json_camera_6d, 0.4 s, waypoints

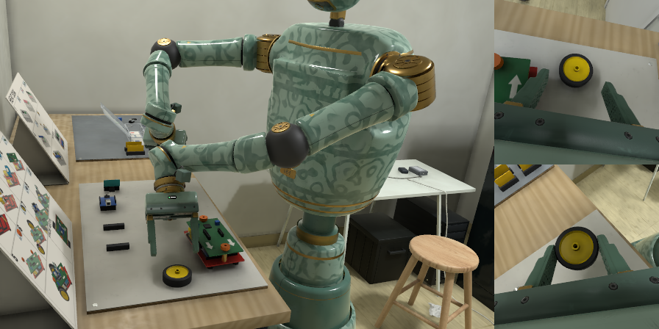R -225 -28 1346, 0 43 90, 99 10 -4, 59. L -153 178 968, 14 90 -40, -95 2 -30, 78. Base. Camera 1410, 9 -94 -33
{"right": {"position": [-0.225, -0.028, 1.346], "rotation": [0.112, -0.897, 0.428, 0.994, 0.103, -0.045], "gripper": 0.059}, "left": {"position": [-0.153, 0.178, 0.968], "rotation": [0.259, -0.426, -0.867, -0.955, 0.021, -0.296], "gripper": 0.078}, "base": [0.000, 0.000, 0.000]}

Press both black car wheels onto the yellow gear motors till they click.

{"right": {"position": [-0.225, -0.028, 1.346], "rotation": [0.112, -0.897, 0.427, 0.994, 0.103, -0.044], "gripper": 0.049}, "left": {"position": [-0.145, 0.222, 0.948], "rotation": [0.259, -0.425, -0.867, -0.955, 0.021, -0.296], "gripper": 0.078}, "base": [0.000, 0.000, 0.000]}
